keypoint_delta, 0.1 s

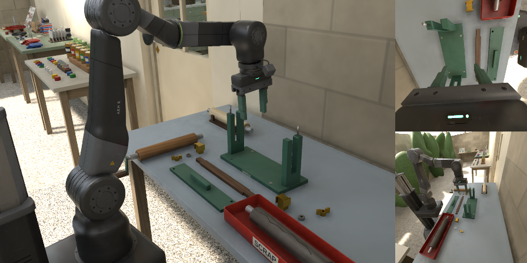R 142 392 1034, 6 100 3, -86 7 -51, 62. Base. Camera 619, -2 40 92, 100 6 0

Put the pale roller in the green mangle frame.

R494491551502498502502501502
